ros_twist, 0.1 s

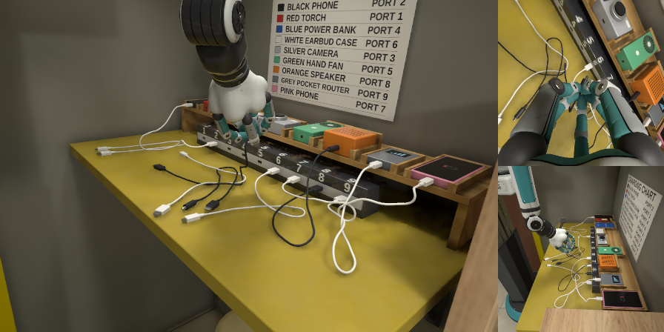R 452 -190 136, 57 30 -76, 23 -95 -20, 8, tips 0 -12 145, 9 -4 144, 7 9 145, -5 11 145, -10 -5 144. Base. Camera 27 -681 300, 62 71 -34, 77 -64 5

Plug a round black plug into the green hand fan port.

twist: {linear: {x: 0.073, y: -0.017, z: -0.012}, angular: {x: 0.08, y: -0.13, z: -0.70}}
gripper: {position: 0.000}
thumb: {thumb_x: 0.000, thumb_y: 0.000, thumb_z: 0.000}
index: {index_x: 0.000, index_y: 0.000, index_z: 0.000}
middle: {middle_x: 0.000, middle_y: 0.000, middle_z: 0.000}
ring: {ring_x: 0.000, ring_y: 0.000, ring_z: 0.000}
little: {little_x: 0.000, little_y: 0.000, little_z: 0.000}
cmd_vel: {linear: {x: 0.000, y: 0.000}, angular: {z: 0.00}}
